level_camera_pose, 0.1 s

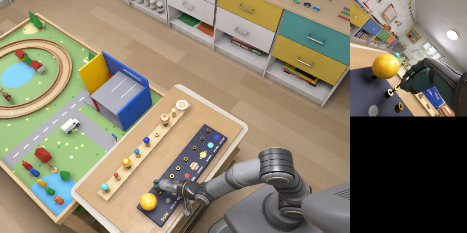R -108 1112 364, -45 88 19, -81 -48 33, 8, tips 12 27 105, 18 49 106, 3 44 105. Base. Camera 1970, -3 85 53, 100 4 0
R473778341455588519419452533008t500500500i500500500m500500500 B500500500

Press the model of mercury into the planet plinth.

R473778341455588516419452534000t503512497i499489496m501499500
